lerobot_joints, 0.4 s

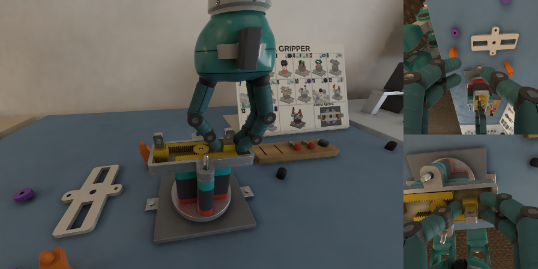R joints 84 47 -66 117 -94 95 -1, 371 -83 131, -2 -2 -100, -4 -100 2, 22, tips 0 -19 145, 12 19 146, -12 19 146. L joints 65 95 -43 129 -66 77 47, 339 251 223, 0 -31 -95, 100 -7 3, 23, tips 0 20 146, 12 -19 147, -12 -19 147. Torso joints 473. Base. Head -9 30. Camera 197 -15 249, 85 -14 -51, -16 -99 0
{"right_j1.pos": 84.3, "right_j2.pos": 46.9, "right_j3.pos": -66.2, "right_j4.pos": 117.1, "right_j5.pos": -93.7, "right_j6.pos": 94.7, "right_j7.pos": -0.8, "right_grip.pos": 17, "right_thumb_x.pos": 0.0, "right_thumb_y.pos": -19.5, "right_thumb_z.pos": 144.9, "right_index_x.pos": 11.5, "right_index_y.pos": 19.3, "right_index_z.pos": 146.5, "right_middle_x.pos": -11.5, "right_middle_y.pos": 19.1, "right_middle_z.pos": 146.5, "left_j1.pos": 65.3, "left_j2.pos": 95.3, "left_j3.pos": -43.0, "left_j4.pos": 128.6, "left_j5.pos": -65.9, "left_j6.pos": 76.5, "left_j7.pos": 46.8, "left_grip.pos": 18, "left_thumb_x.pos": 0.0, "left_thumb_y.pos": 20.5, "left_thumb_z.pos": 145.7, "left_index_x.pos": 11.5, "left_index_y.pos": -19.4, "left_index_z.pos": 146.6, "left_middle_x.pos": -11.5, "left_middle_y.pos": -19.2, "left_middle_z.pos": 146.7, "t1.pos": 473.2, "forward.pos": 0.0, "left.pos": 0.0, "turn_left.pos": 0.0, "pan.pos": -9.3, "tilt.pos": 30.5}

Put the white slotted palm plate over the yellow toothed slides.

{"right_j1.pos": 85.2, "right_j2.pos": 47.7, "right_j3.pos": -66.6, "right_j4.pos": 118.2, "right_j5.pos": -93.8, "right_j6.pos": 96.3, "right_j7.pos": -1.8, "right_grip.pos": 18, "right_thumb_x.pos": 0.0, "right_thumb_y.pos": -20.2, "right_thumb_z.pos": 144.9, "right_index_x.pos": 11.5, "right_index_y.pos": 19.7, "right_index_z.pos": 146.5, "right_middle_x.pos": -11.5, "right_middle_y.pos": 19.5, "right_middle_z.pos": 146.4, "left_j1.pos": 65.3, "left_j2.pos": 95.3, "left_j3.pos": -43.0, "left_j4.pos": 128.6, "left_j5.pos": -66.0, "left_j6.pos": 76.6, "left_j7.pos": 46.8, "left_grip.pos": 18, "left_thumb_x.pos": 0.0, "left_thumb_y.pos": 20.4, "left_thumb_z.pos": 145.7, "left_index_x.pos": 11.5, "left_index_y.pos": -19.5, "left_index_z.pos": 146.6, "left_middle_x.pos": -11.5, "left_middle_y.pos": -19.1, "left_middle_z.pos": 146.6, "t1.pos": 473.2, "forward.pos": 0.0, "left.pos": 0.1, "turn_left.pos": 0.0, "pan.pos": -9.2, "tilt.pos": 30.5}
